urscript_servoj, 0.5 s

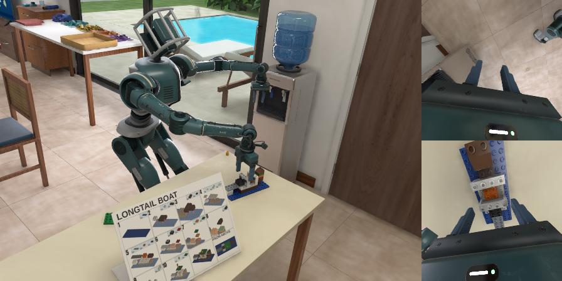R joints 81 24 -84 49 82 -86 -31, 618 -226 84, 1 0 -100, 84 -55 1, 81. L joints 72 74 -66 79 84 -96 -55, 450 520 156, -1 0 -100, -86 -51 0, 41. Torso joints 325. Base. Camera 989 -1588 967, -33 82 -46, 92 40 6
servoj([1.4058, 0.4158, -1.4592, 0.8599, 1.4251, -1.4995, -0.5482]) # right
rq_move(68) # right
servoj([1.2621, 1.2872, -1.1547, 1.3828, 1.4621, -1.6783, -0.9656]) # left
rq_move(159) # left
set_torso([0.325])
set_base([0.000, 0.000, 0.0000])

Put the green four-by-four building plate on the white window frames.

servoj([1.4163, 0.7475, -1.4552, 1.2641, 1.4603, -1.5436, -0.4060]) # right
rq_move(56) # right
servoj([1.2612, 1.2870, -1.1550, 1.3822, 1.4620, -1.6774, -0.9660]) # left
set_base([0.000, 0.000, 0.0002])
